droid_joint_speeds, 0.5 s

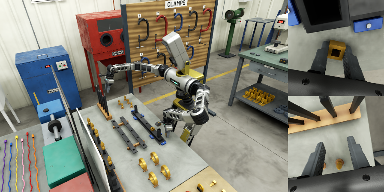R joints 75 71 -62 83 -100 83 11, 514 -469 186, 34 -1 -94, -1 -100 0, 40. L joints 96 43 -125 130 -108 64 65, 299 158 15, 0 0 -100, -41 -91 0, 26. Torso joints 389. Base. Camera 955 956 1019, -43 -73 -53, -85 53 -4

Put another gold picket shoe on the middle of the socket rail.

[0.00, 0.00, 0.00, 0.00, 0.00, 0.00, 0.00, 0.64, 0.13, -0.34, 0.27, -0.09, 0.38, 0.14, 0.38, 1.00, -0.002, 0.000, 0.000, 0.000]
